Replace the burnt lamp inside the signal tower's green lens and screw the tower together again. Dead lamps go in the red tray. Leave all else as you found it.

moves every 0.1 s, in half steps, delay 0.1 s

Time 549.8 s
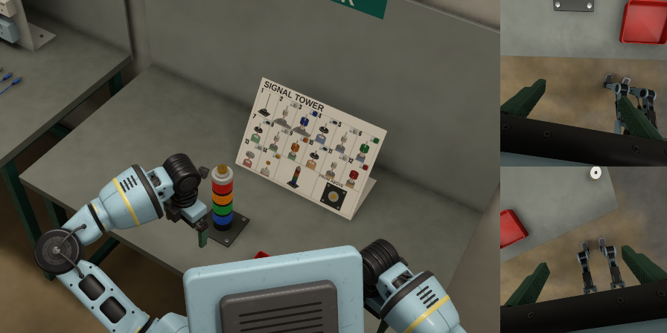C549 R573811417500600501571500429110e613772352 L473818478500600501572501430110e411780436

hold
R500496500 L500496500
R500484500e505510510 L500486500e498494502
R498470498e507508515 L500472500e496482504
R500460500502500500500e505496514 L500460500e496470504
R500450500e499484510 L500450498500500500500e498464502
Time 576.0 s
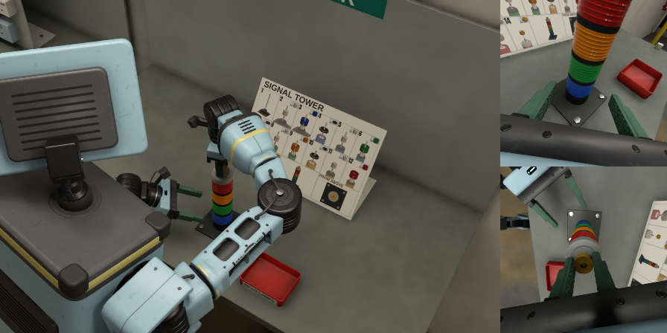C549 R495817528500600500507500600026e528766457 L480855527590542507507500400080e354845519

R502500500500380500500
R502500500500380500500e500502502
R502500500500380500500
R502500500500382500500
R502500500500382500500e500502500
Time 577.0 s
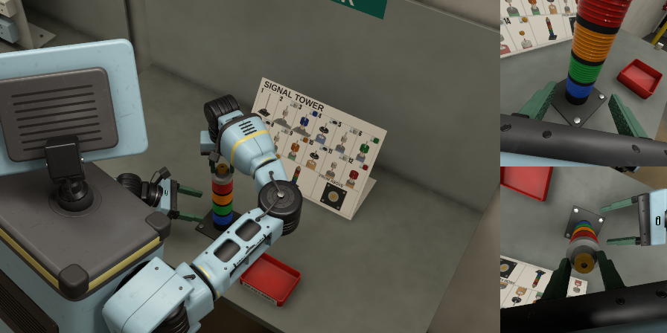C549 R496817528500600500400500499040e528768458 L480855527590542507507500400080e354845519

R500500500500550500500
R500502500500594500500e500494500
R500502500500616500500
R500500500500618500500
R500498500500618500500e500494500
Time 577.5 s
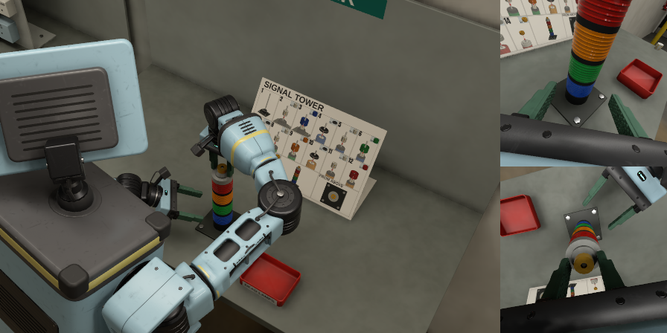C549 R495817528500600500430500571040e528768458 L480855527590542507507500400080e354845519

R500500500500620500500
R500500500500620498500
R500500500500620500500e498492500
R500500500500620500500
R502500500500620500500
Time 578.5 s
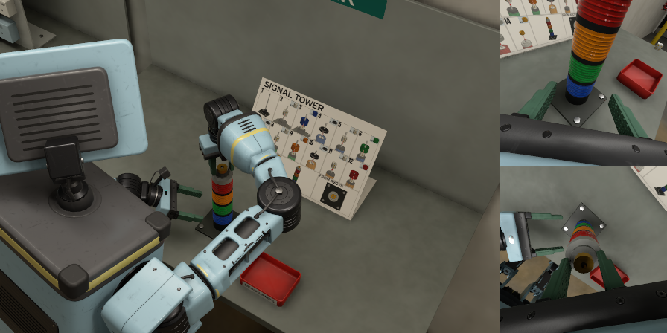C549 R495817528500600500599500512040e528764458 L480855527590542507507500400080e354845519

R500500500500618500500
R500500500500618500500e498490498
R500500500500620500500
R500500500500620500500
R500502500500620500500e498490500
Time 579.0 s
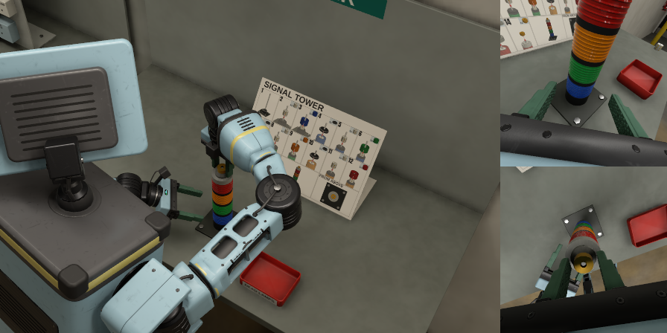C549 R495817528500600500555500416040e527763457 L480855527590542507507500400080e354845519

R502500500500620500500
R500498500500618500500
R500502498500618500500e498488500
R500500500500612498480
R500498500500570500500
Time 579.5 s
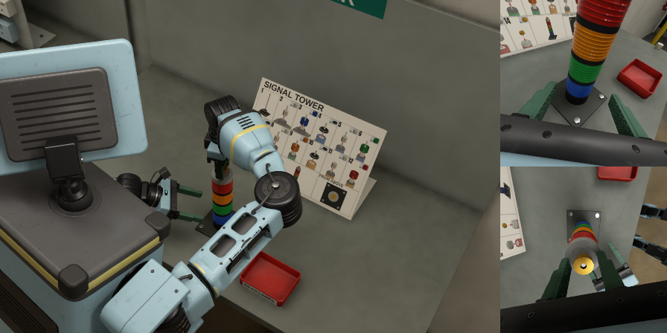C549 R496817528500600500451500413032e527759457 L480855527590542507507500400080e354845519

R500500500500526500500
R500500500500504500500
hold
R500500500500498500492
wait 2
R500500500500450500500
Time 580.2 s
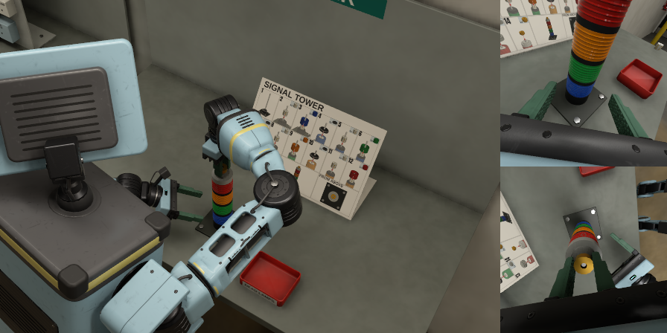C549 R496817528500600500442500419026e527759457 L480855527590542507507500400080e354845519

R500500500500402500500e502508500
R500500500500382502500
R500500500500382502500
R500500500500382500500e502506502
R500500498500380500500
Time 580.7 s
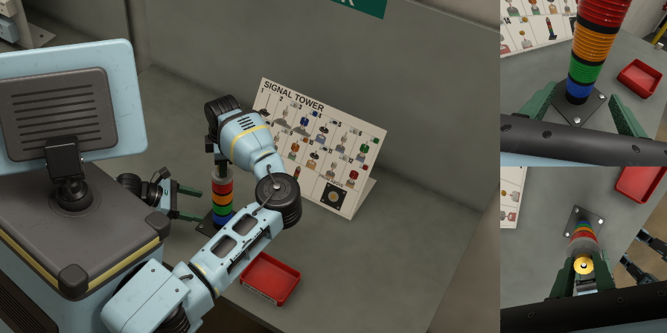C549 R496817528500600500528500404026e527762457 L480855527590542507507500400080e354845519

R500500498500380500500
R500500498500380500500e500506500
R500500500500380500504
R500500500500380500500
R500500500500382500500e500506500
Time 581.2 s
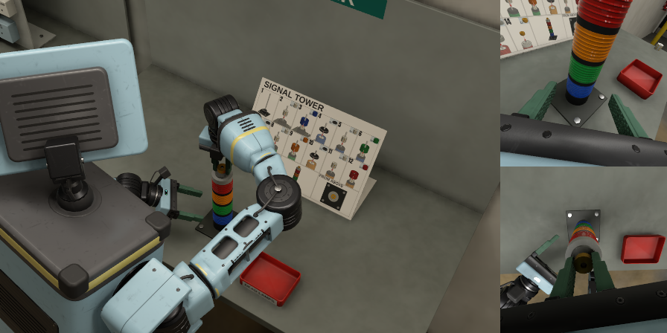C549 R495817528500600500599500483025e528764457 L480855527590542507507500400080e354845519

R500500500500382500500
R500500500500380500500
R502500500500380500500e500504500
R502500500500380500500
R500500500500380500500
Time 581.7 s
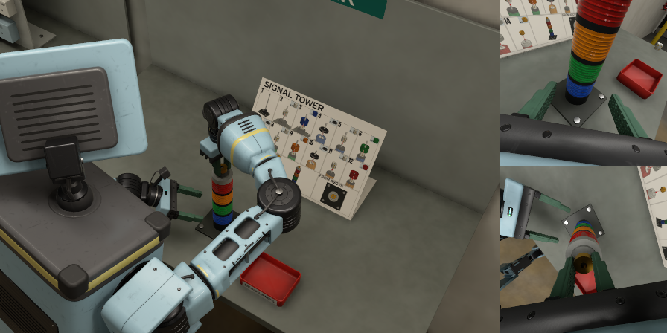C549 R495817528500600500559500581025e527766457 L480855527590542507507500400080e354845519

R500500500500380500500e502504502
R500500500500380500500
R500500500500382500500
R502500500500382500500e500502500
R500500500500380500500
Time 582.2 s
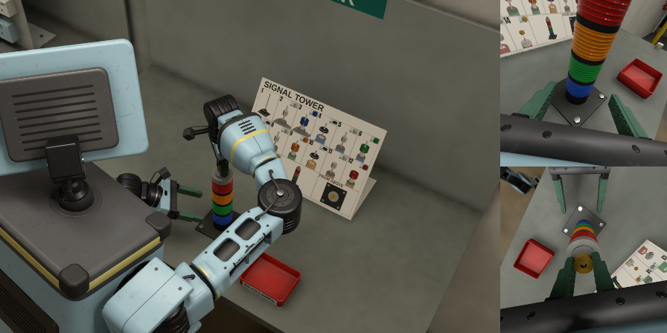C549 R495817528500600500454500589025e528767458 L480855527590542507507500400080e354845519

R500500500500380500500
R500500500498380500500e498502500
R500500500500388500515
R500500500500430500500
R500500500498474500500
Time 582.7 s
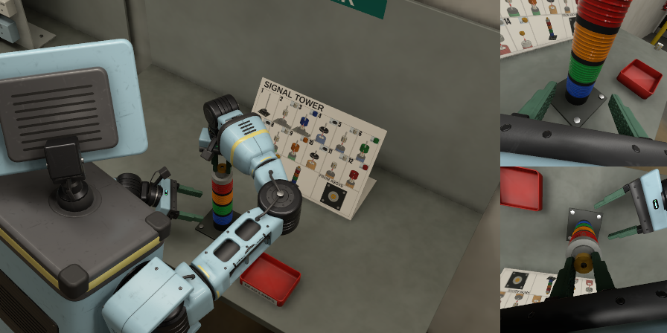C549 R495817528500600500400500504035e528768458 L480855527590542507507500400080e354845519

R500500500
R500500500500508500500
R500500500500550500500
R500500500500596500500e502494498
R500500500500616500500
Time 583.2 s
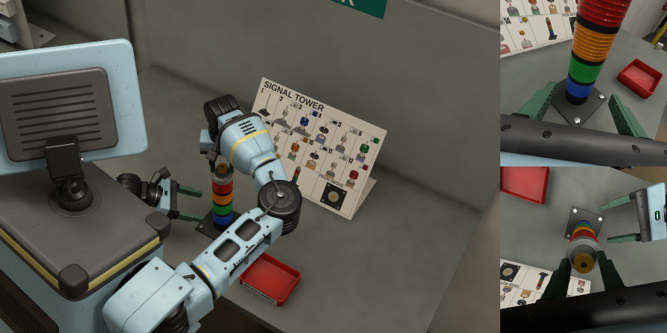C549 R495816528500600500403500524040e528768458 L480855527590542507507500400080e354845519

R500500500500618500500
R500500500500620498500e500492498
R500500500500620498500
R500498500500618500500
R500500498500618500500e500494498
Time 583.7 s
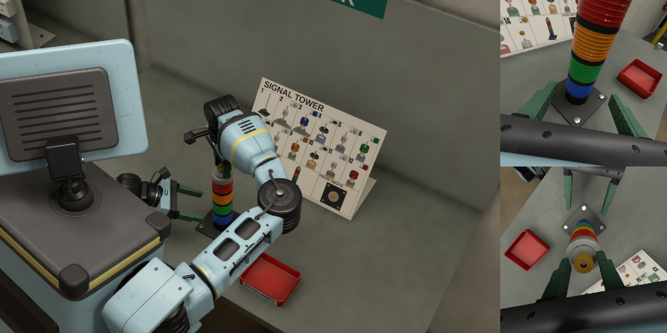C549 R495816528500600500478500598040e528767458 L480855527590542507507500400080e354845519

R502502500500620500500
R500500500500620500500
R500502500500620500500e500494500
R500498500500620500500
R500498500500620500500
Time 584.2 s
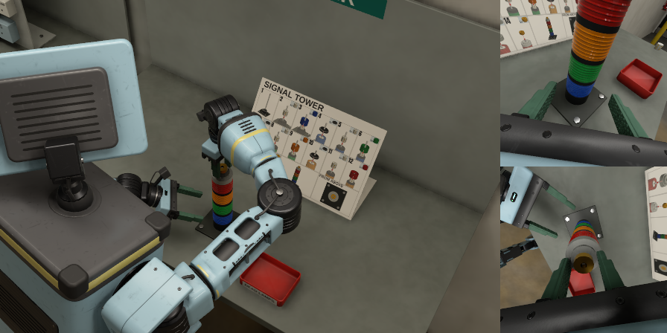C549 R496817528500600500578500563040e528765457 L480855527590542507507500400080e354845519

R500500500500620500500e498490500
R500500500500618500500
R500500500500618500500
R500502500500620500500e500492500
R500500500500620500500
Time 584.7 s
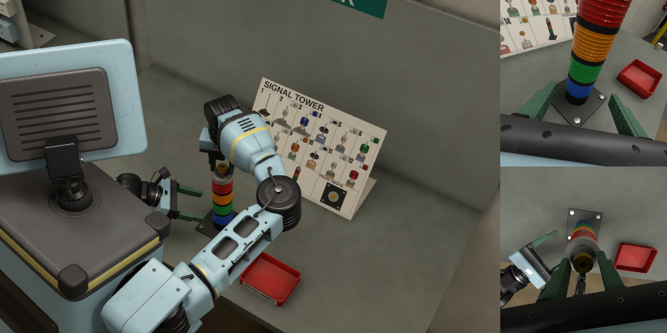C549 R496817528500600500591500458040e527763457 L480855527590542507507500400080e354845519

R500500500500618500500
R500500500500618500500e498488500
R500500500500620500500
R500498500500620500500
R500500500500620500500e498488498
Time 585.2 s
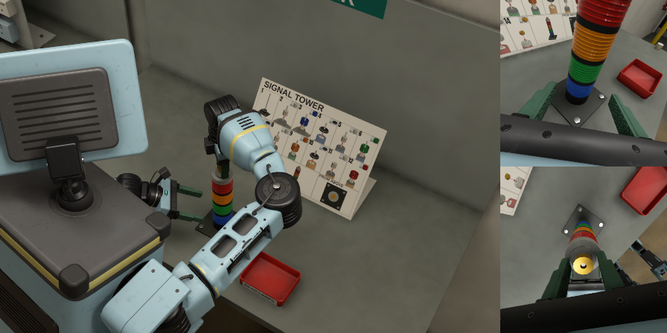C549 R495817528500600500502500400040e527761457 L480855527590542507507500400080e354845519

R500500500500612500480
R500500500500570500500
hold
R500500500500504500500
R500500500500492500500
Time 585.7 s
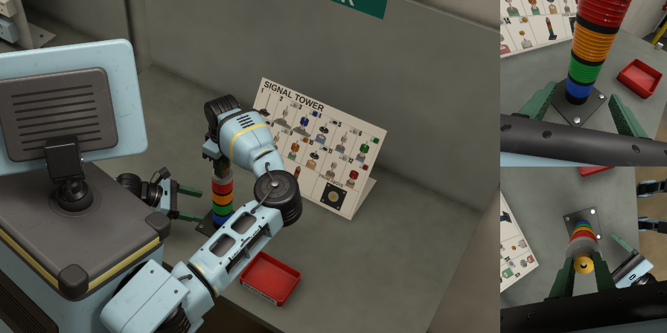C549 R496816528500600500442500419027e527759457 L480855527590542507507500400080e354845519

R500500500500450500492
R500500500500406500500e500506500
R500500500500384500500
R500500500500380500500
R500500500500380500500e502508500
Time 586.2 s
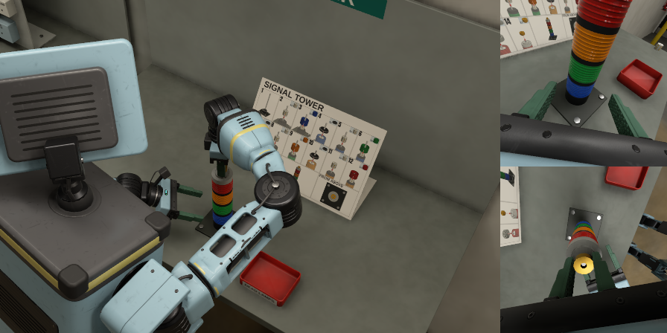C549 R496816528500600500507500400027e527761457 L480855527590542507507500400080e354845519

R500500498500382500500
R500500498500382500500
R500500498500380500500e502508500
R500500498498380500500
R500500498498380500500
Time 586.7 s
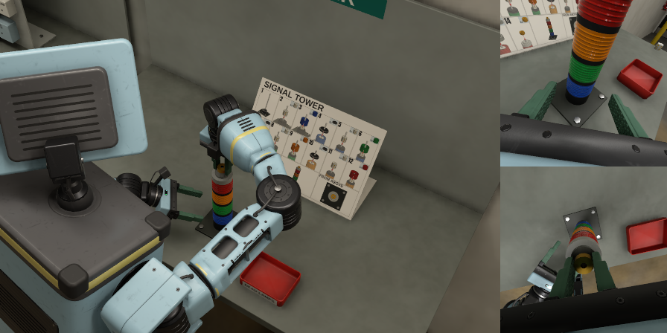C549 R496816528500600500592500462027e527763457 L480855527590542507507500400080e354845519

R500500498500380502500e502504500
R500500498500380500500
R502500498498382500500
R502500498498382500500
R502500498500380500500e500502500
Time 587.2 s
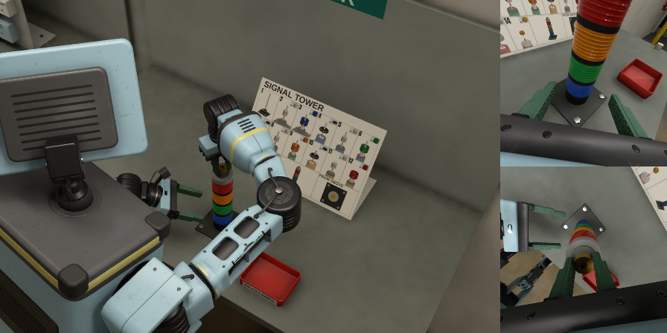C549 R495816528500600500575500566027e528766458 L480855527590542507507500400080e354845519

R502500498500380500500
R502500498500380500500
R502500500500380500500e500504502
R502500500500382500500
R502500500500382500500
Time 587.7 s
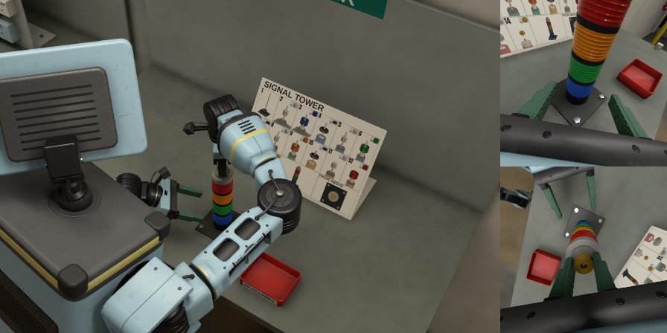C549 R495816528500600500474500596027e528767458 L480855527590542507507500400080e354845519

R502500500500380500500e500502500
R502500500500380500500
R502500500500380500500
R502500500500386500500e500502502
R500500500500408500500
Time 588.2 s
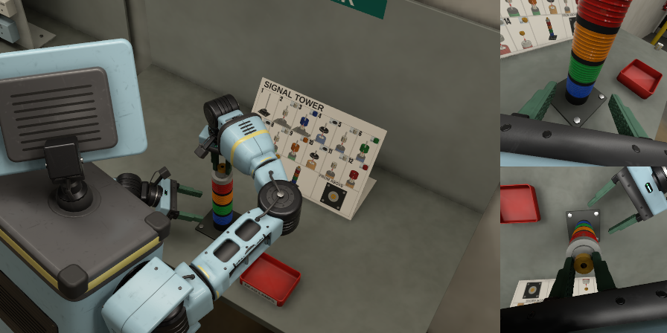C549 R496816528500600500402500520027e528768458 L480855527590542507507500400080e354845519

R500500500500434500500
R500496500500464500500
R500494500
R500494500
hold
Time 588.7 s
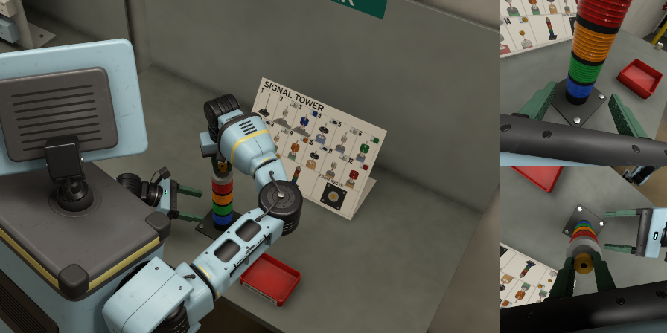C549 R496816528500600500402500479027e528768458 L480855527590542507507500400080e354845519

hold
hold
R500488500
R500474500
R506458498500504500500
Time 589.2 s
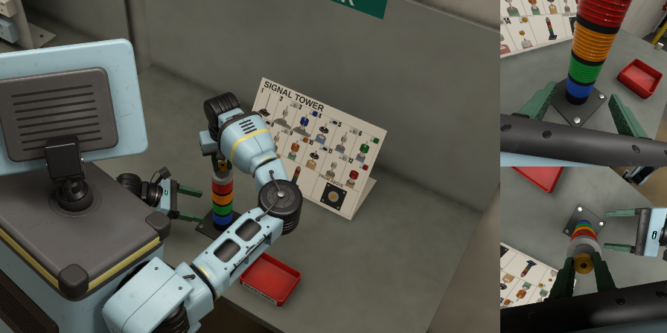C549 R496813528500600500402500479027e528767458 L480855527590542507507500400080e354845519

R516454495500512500500
R537464485500528500500e516476479
R560482475500546500500e531484465
R586494465500564500500e542494451
R601502460498576500500e548502442
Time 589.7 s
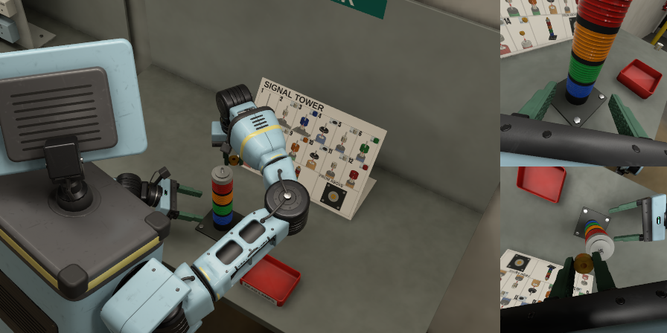C549 R508806522500600500401500512027e534762450 L480855527590542507507500400080e354845519

R609498457500582500500e545498438
R611502455498586500500
R609504455500588498500
R603520458500592498500
R586546465500596500500e525518456 L510500501
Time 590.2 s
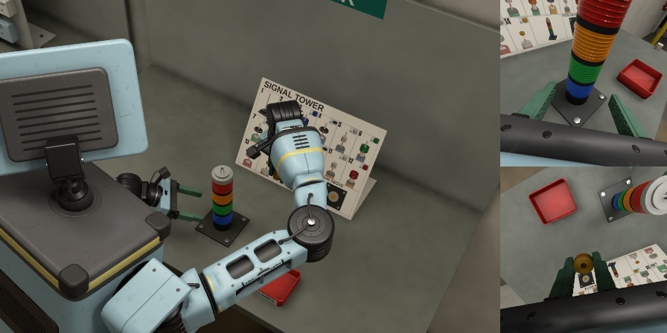C549 R537807510500600500441500581027e544764434 L480855527590542507507500400080e354845519

R562570475500598500500 L522500504
R537594485500596498500 L537500507
R515612493500592498500 L545498511
R504620498500588500500e502552498 L547498508
R500620498500586500500 L542500505
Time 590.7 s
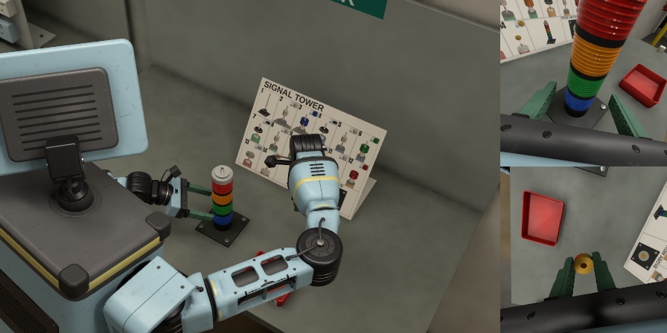C549 R547833507500600500525500597027e547775430 L490855528590542507507500400080e364847521

R498618500500586500500 L538500503
R498620500500586500500 L536500503
R500614500500582500500 L532500502
R500604500500574498500e485548509 L524500502500500500470
R500584500502558498500e487536509 L514500501
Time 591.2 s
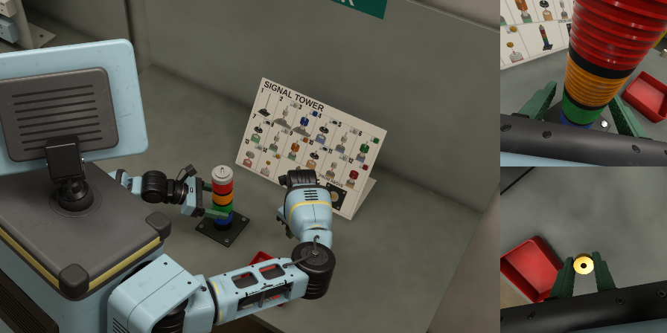C549 R547865506500600499585501553027e544791432 L499855529590542507507500400071e374848521

R498562500502542500500
R498548498500526500500
R500538500
R500530500500502500500 L498500500500500500492
R500524500500500500523
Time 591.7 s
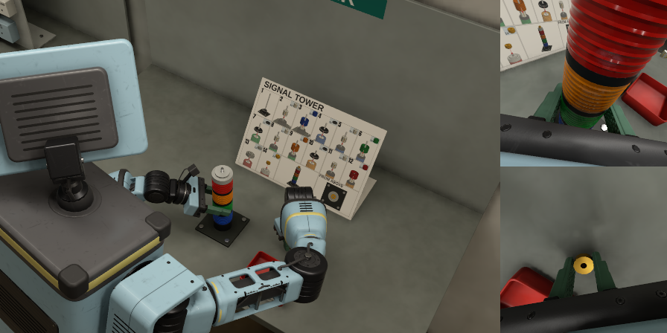C549 R547878506500600500594500533027e541798434 L500855529590542507507500400056e374847521

R500512500
hold
hold
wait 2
L500492500
R500498500 L500484500
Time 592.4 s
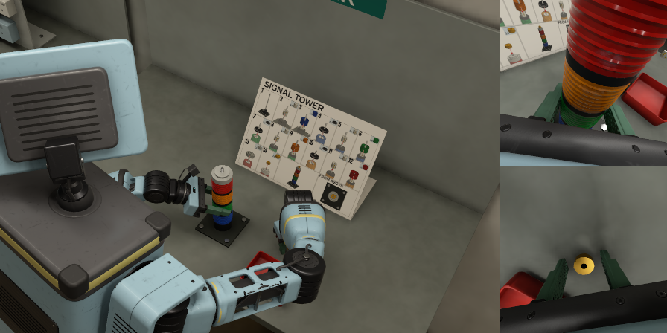C549 R547879506500600500594500533050e541799434 L500855529590542507507500400056e374847521

R500486500 L500470502
R500472500 L500464502
R496452500502502500500 L500460502
R490440503504502502510 L500460500
R474442504510504503500e520470474 L498454500
